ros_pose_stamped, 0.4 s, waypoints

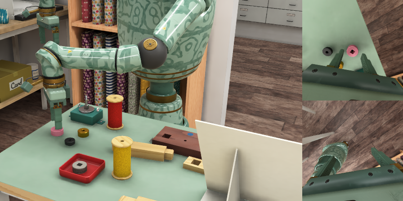R 295 -383 939, 0 0 -100, 0 -100 0, 110. L 523 105 845, 0 0 -100, -28 -96 0, 53. Base. Camera 1044 1181 1432, -59 -70 -40, -77 63 3
right_pose: {position: {x: 0.2951, y: -0.3826, z: 0.9395}, orientation: {x: -1.000, y: 0.000, z: 0.000, w: 0.000}}
right_gripper: {position: 0.1100}
left_pose: {position: {x: 0.5231, y: 0.1052, z: 0.8446}, orientation: {x: -0.990, y: 0.140, z: 0.002, w: 0.000}}
left_gripper: {position: 0.0533}
base: {forward: 0.0000, left: 0.0000, turn_left: 0.000}

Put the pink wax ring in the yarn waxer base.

right_pose: {position: {x: 0.2950, y: -0.3826, z: 0.9394}, orientation: {x: -1.000, y: 0.000, z: 0.000, w: 0.000}}
left_pose: {position: {x: 0.5251, y: 0.1057, z: 0.8131}, orientation: {x: -0.990, y: 0.140, z: 0.002, w: 0.000}}
base: {forward: 0.0001, left: -0.0001, turn_left: 0.000}
